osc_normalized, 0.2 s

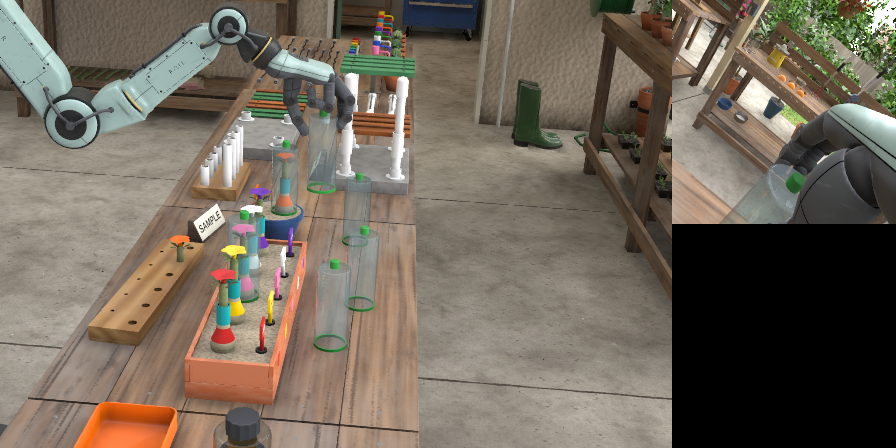R 733 241 320, 26 8 -96, 92 29 27, 52, tips 20 20 149, 31 90 150, 8 90 150, -13 51 68. Base. Camera 1182 -1465 817, -22 90 -37, 97 25 5

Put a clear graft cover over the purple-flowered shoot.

[-0.193, -0.168, 0.109, -0.002, -0.003, -0.037, 0.36, 0.000, 0.000, 0.000, 0.000, 0.000, 0.000, 0.000, 0.000, 0.000, 0.000, 0.000, 0.000, 0.000, 0.000, 0.000]
